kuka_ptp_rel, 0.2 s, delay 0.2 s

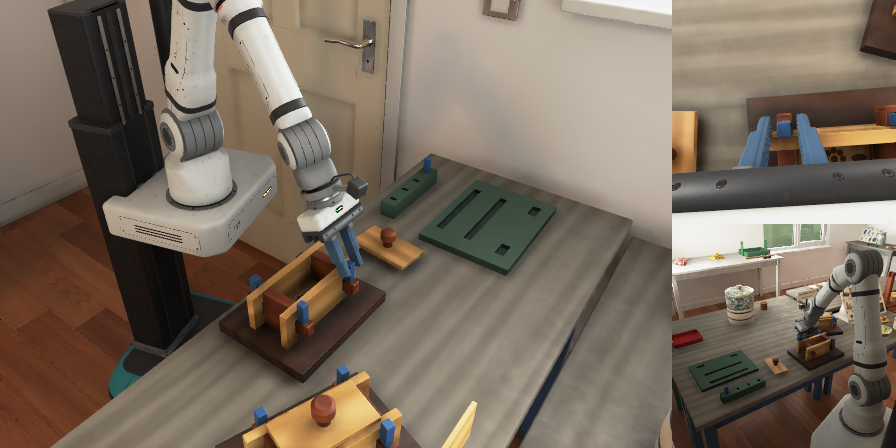R joints 30 14 124 18 18 -29, 507 -230 103, 41 -12 -91, -29 -96 0, 26. Torso joints 409. Base. Camera 740 -938 723, -28 76 -58, 94 35 0

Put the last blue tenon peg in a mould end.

PTP_REL {A1 -0.40, A2 -4.15, A3 0.62, A4 -2.67, A5 3.31, A6 3.17}
GRIP(30.8)
